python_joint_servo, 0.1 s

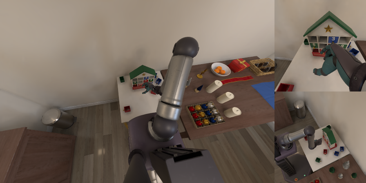R joints 27 56 1 126 -56 -53 51, 447 0 178, 11 63 -77, 99 -16 0, 43, tips 15 7 124, 15 87 125, 7 43 74, -10 40 66, -21 39 59. Torso joints 806. Base. Camera 8 140 935, 49 -9 -87, -19 -98 0
arm.servo_j([0.472, 0.976, 0.012, 2.200, -0.978, -0.924, 0.899])
arm.gripper.move(0.043)
arm.move_thumb(0.015, 0.007, 0.124)
arm.move_index(0.015, 0.087, 0.125)
arm.move_middle(0.007, 0.043, 0.074)
arm.move_ring(-0.010, 0.040, 0.066)
arm.move_little(-0.021, 0.039, 0.059)
torso.move(0.806)
base.move(0.000, 0.000, 0.000)

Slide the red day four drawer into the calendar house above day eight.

arm.servo_j([0.459, 0.983, 0.020, 2.227, -0.895, -0.942, 0.862])
arm.gripper.move(0.044)
